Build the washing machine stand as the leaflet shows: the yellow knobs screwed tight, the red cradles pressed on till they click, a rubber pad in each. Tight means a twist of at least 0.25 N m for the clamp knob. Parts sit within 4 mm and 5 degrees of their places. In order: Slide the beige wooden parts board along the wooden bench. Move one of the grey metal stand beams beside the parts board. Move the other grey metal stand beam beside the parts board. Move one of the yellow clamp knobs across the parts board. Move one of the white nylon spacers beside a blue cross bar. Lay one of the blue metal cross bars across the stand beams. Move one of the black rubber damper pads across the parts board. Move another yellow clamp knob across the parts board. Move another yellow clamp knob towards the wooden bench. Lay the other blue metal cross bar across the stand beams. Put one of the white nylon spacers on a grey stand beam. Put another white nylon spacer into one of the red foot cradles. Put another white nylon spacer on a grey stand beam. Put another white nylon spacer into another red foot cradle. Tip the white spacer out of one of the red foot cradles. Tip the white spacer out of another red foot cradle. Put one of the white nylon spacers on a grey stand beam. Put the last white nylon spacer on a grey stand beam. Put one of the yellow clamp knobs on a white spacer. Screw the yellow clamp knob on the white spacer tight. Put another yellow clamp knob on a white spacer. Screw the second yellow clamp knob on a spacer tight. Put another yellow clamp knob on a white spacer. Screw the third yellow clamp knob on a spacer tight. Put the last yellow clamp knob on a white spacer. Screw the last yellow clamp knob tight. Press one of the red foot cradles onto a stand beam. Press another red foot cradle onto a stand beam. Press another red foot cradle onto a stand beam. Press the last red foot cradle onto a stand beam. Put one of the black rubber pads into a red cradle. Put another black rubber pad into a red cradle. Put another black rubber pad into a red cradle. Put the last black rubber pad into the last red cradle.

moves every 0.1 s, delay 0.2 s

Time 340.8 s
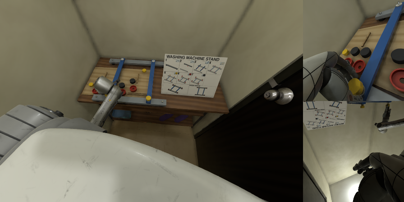C558 R571632212550418528441491580104t509490633i525612635m507613635r489613631e532604137 L422659363501600501577500436039t514477634i525422636m507422635r489455569e412638268

Lt501496500i500503500m500503500
L501500501500501500500t501495500i500505500m500505500
L500500501500502500500t501495500i500505500m500505500
L500499500500503500500t500501500i500503500m500502500
L500499500500515500500t501484496i499507498m500506497r500500499
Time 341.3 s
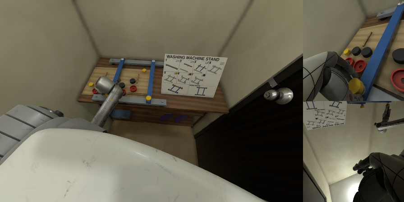C558 R571632213550418528441491580104t509490633i525612635m507613635r489613631e533604137 L422659363499600500577501436033t515474634i525424636m507424635r489457571e413638269

L500500500500536500500t503468489i498514495m499514494r500500497e455480480
L499499499500551500500t505457482i498519494m499519492
L499499499500558500500t505458482r500500497
L499499500500559499500t505458482i498518494m500519492r500500497
L499499500500559499500t504460483m500518493r500500497e426428504
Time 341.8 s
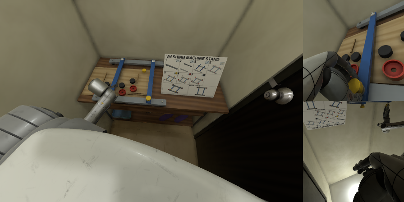C558 R571632213550418528441491580104t509490633i525612635m507613635r489613631e533604137 L422659363499600500543500410028t515472634i525429635m506427634r489457569e397631263

L499498501500546499500t504464486i497516495m499517494r500499497
L499498501501524499500t503467488i497514496m499515495r500499497
Lt503470489i498512496m499514495r500499497
Lt502473491i498511497m500513496r500499497
Lt502475492m500512496
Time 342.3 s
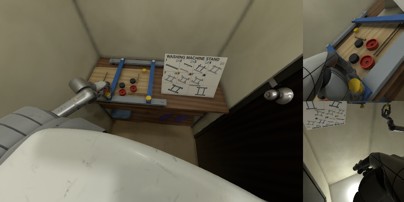C558 R571632213549418528441491580104t509490633i525612635m507613635r489613631e533604137 L422659363499600500462500408028t515471634i526428635m506427635r489456564e369604264

L500499501500499500500t501487497i499505499m500506498r500500499
Lt500499500i500501500m500501500r500501502
L500499501500498500500t500501500i500499500m499500500
L500499501500497500500m500499500
L500499501500485500500i500499500
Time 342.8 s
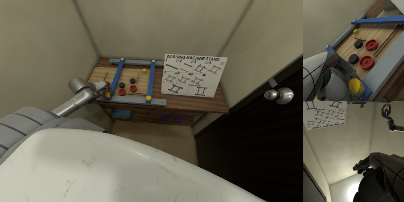C558 R571632213549418528441491580104t509490633i525612635m507613635r489613631e533604137 L422659363499600501462500408030t515472634i526427635m507426635r489455562e369604264

L500500501500465500500t500500499i500499500m500499500
L501500500500448500500t500503500i500496500m500496500
L502499499500442501500t499503499
L503499500500441501500i500498500m500499500
L503500501500441501500t500502500r500500503
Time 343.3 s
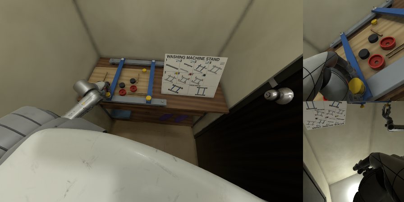C558 R571632213549418528441491580104t509490633i525612635m507613635r489613631e533604137 L422659363500600500505500400035t514475634i526425635m507424635r489456563e383620260

L503500500499453502500t500500501r500501505e557527528
L503500500499476502500r500501506
hold
Lt500499500r500500503
hold
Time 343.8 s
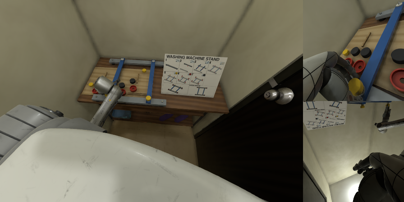C558 R571632212550418528441491580104t509490633i525612635m507613635r489613631e532604137 L422659363500600501577500436039t514477634i526422635m507423635r489457568e412638269

hold
Lt500498500i500502500m500502500
L500499500500501500500t501495500i500505500m500505500
L500499500500502500500t501495500i500505500m500505500
L500499500500507500500t501495500i500505500m500505500
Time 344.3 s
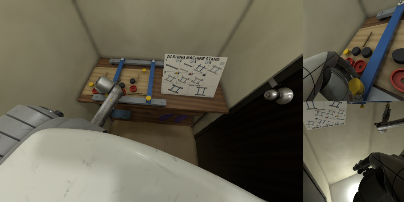C558 R571632213550418528441491580104t509490633i525612635m507613635r489613631e533604137 L422659363499600500577501437037t514476634i526423635m507423635r489457571e412638270

L500500500500525500500t501492498i499504499m500504498
L500500500500545500500t502476493i498511497m500511496r500499498
L500500499500556500500t504462485i497517494m500516492r500500497e429458476
L500499499500559500500t504462485m500516493r500500497
L500499500500559499500t504462485i498518494m499517493r500500497
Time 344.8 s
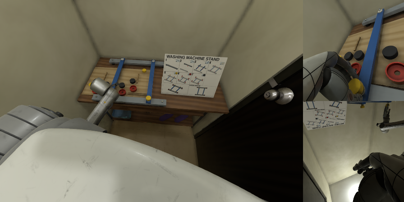C558 R571632213550418528441491580104t509490633i525612635m507613635r489613631e533604137 L421659363499600500552500414029t515473634i526428635m506428635r489457571e401633264

L500499500500555498500t504463485r500500497
L500498500500535498500t503465487i498517495m499516494r500500497
L501498500500514499500t503469489i497516496m500514495r500499497
Lt502472490i497514496m500513495r500499497
Lt502474492i498513496m500512496r500499497
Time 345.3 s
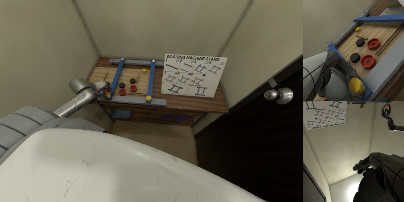C558 R571632213549418528441491580104t509490633i525612635m507613635r489613631e533604137 L422659363499600500463500407027t515471634i526428635m506428635r489457565e369605264

Lt501481495i499510497m500509497
L501499500500499500500t500493499i500503499m500503499r500500501
L501499500500498500500t500500499i500499500m500500499
L501499500500498500500t500500499m500499500
L501499500500494500500i500499500
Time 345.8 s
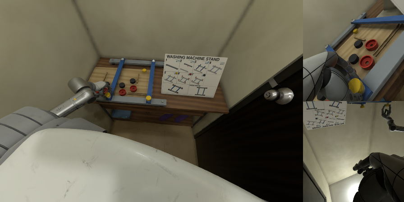C558 R571632213549418528441491580104t509490633i525612635m507613635r489613631e533604137 L422659363499600500462500408029t515473634i526427635m506428635r489455562e369604264

L501499500500476500500t500499500m500499500
L501500500500455500500t500502500i500497500m500497500
L502500500501444501500t499504500i499496500m500496500r500501503
L502499500500441501500i499496500r500501505
L502500501500441501500t500501500i500499500r500501506
